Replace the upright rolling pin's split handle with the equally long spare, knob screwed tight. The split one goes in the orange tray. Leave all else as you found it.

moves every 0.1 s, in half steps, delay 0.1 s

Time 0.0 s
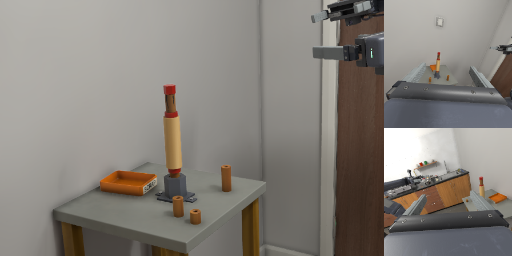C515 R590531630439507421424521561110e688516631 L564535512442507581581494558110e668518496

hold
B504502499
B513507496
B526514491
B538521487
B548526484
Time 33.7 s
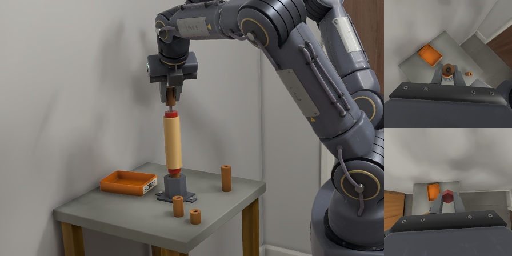C515 R482555643449584516547512588024e587523649 L483573596488582555598500522024e534519498

L494426502
L484428509500498500500
L455458529
L423490548
L407518555500498500500e427556578
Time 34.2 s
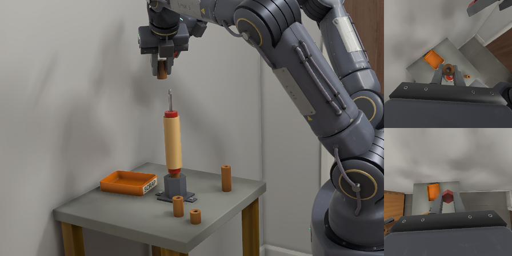C515 R482555643448584516547512588024e587523649 L476558600488583555597500523024e532520504

L405530556
L419548547503496501500
L431568541
L447588532
L463600521501498502500
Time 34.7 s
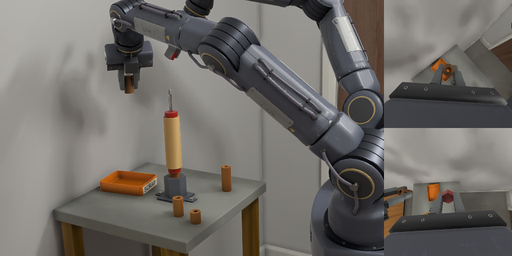C515 R482555643448584516547512588024e587523649 L454571613487582555597499524024e516535523

L475608512
L482610508501498502500
L485612507500498500500
L488610508e472546503
L489606506500498500500
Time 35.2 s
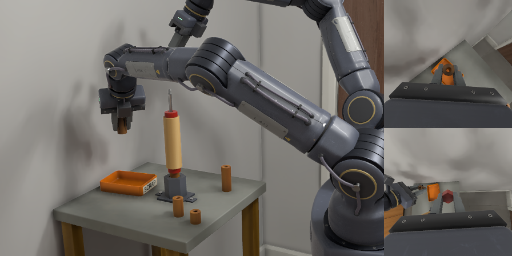C515 R482555643448584516547512588024e587523649 L448600616486583555597500526024e510544526

L492596502
L496584501
L498576501
L498556501
L499540498
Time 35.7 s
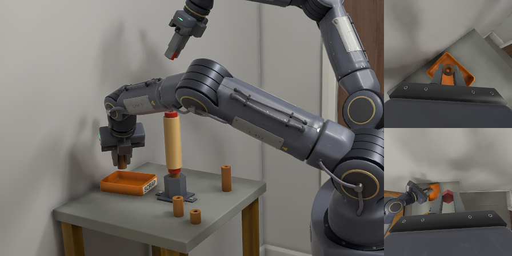C515 R482555643449584516547512588024e587523649 L446623617485583555596500526024e504554527

L504520499
hold
hold
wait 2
L499512498
L501528497
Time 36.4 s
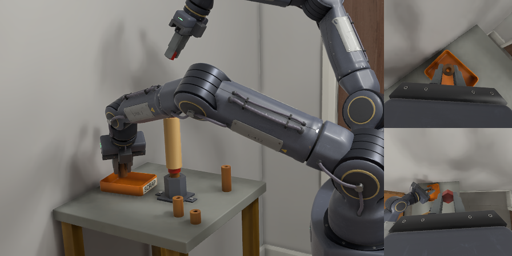C515 R482555643449584516547512588024e587523649 L446627617485582555596500526024e503556527

L501536497
L502530499
L501520497
L501510497500498500514
hold
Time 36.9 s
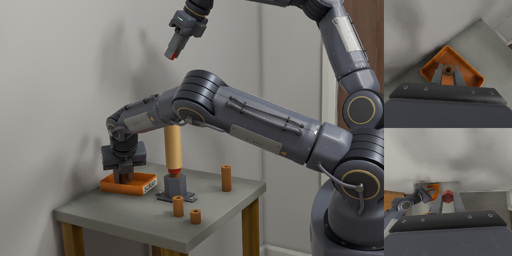C515 R482555643449584516547512588024e587523649 L446634617485582555596500526024e502560528

L501504497500500500500
hold
hold
L502496499
hold
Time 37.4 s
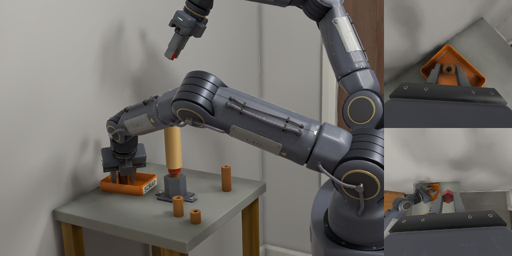C515 R482555643449584516547512588024e587523649 L446635617485582555596500527038e502560528

hold
hold
L502478499
L502456499500500500509e504488494
L501426496
L502414487500498500500
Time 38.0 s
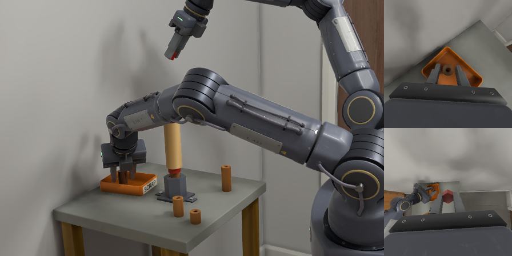C515 R482555643449584516547512588024e587523649 L446631618485582555596500527038e502558527

L507410464500496500500
L513428437497496499500
L513450412497494499500
L515474398
L519484391500496500500e524458410
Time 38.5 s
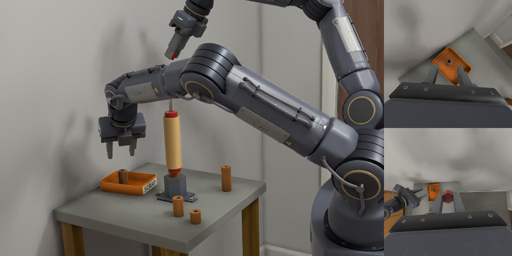C515 R482555643448584516547512588024e587523649 L448612606483583553595500530047e508545517

L526488391497496499500e529462413
L538492397497494499500
L553498405497494499500
L573506420
L587514438497496499500
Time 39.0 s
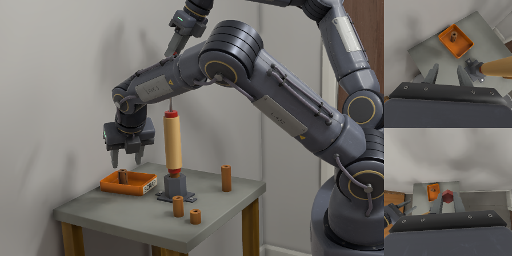C515 R482555643449584516547512588024e587523649 L454610581481584552594500534047e517533495

L597520456497494499500
L599524468e551466477
L591532475497496499500e537478486
L572540481e522486495
L545540490
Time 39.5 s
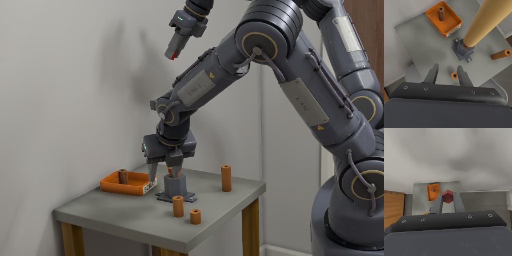C515 R482555643449584516547512588024e587523649 L479616567479584549592500539047e532523487

L522532495
L508518498
hold
hold
hold
hold
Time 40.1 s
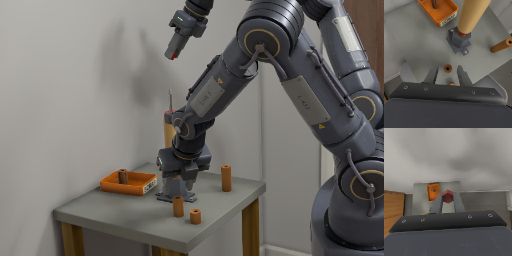C515 R482555643449584516547512588024e587523649 L485622566479585549592500539047e532522488

L502500499
L502502499
L501516502
L499532504
L500546506
L500552506
L499544504
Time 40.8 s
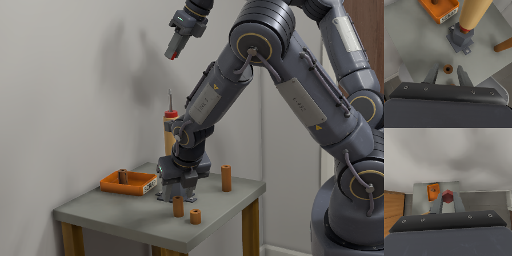C515 R482555643449584516547512588024e587523649 L485629567479585549592500539047e528525490

L501534504
L501516502
hold
hold
L501500497500500500460
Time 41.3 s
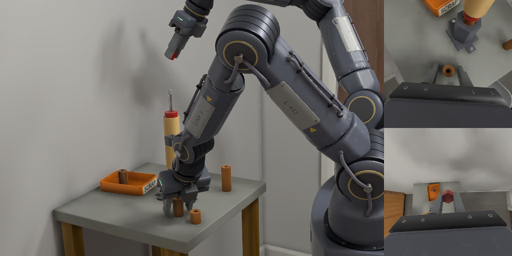C515 R482555643449584516547512588024e587523649 L484636568479585549592500539047e523528494

L502500499500500500460
L502498499500500500460
L502498499
L502498499500500500460
hold
hold
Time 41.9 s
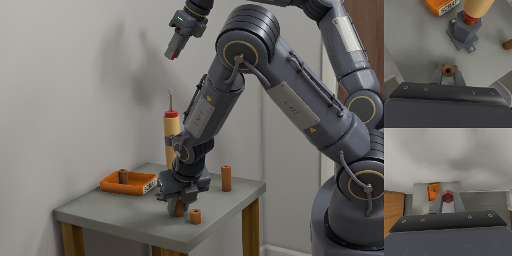C515 R482555643449584516547512588024e587523649 L484636568480585549592500539024e523528494

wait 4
L502478499
L502454499
L500424500500502500500
L501402502500506500500
L501388508500506500500
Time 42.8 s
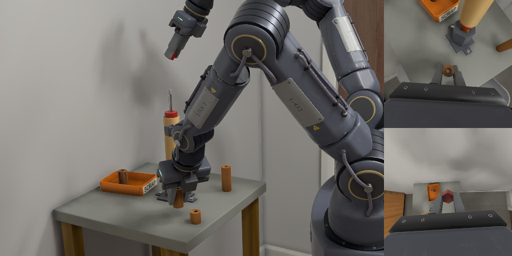C515 R482555643449584516547512588024e587523649 L485628568480585549592500538024e528524491

L502386514500506500500
L502388518500506500500
L500390521502506499500
L500388521502506499500
L500390519500506500500
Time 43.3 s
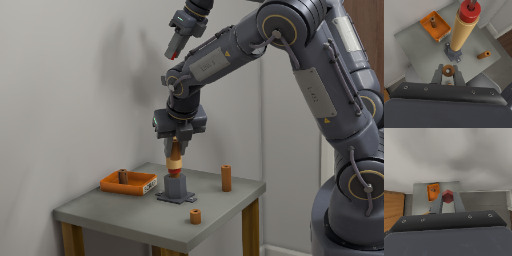C515 R482555643449584516547512588024e587523649 L484599571482585550594500533024e541517487

L500386521500508500500
L500392521500506500500
L498392526500506500500
L498396534500506500500e481504521
L497418556500506500500e463512535
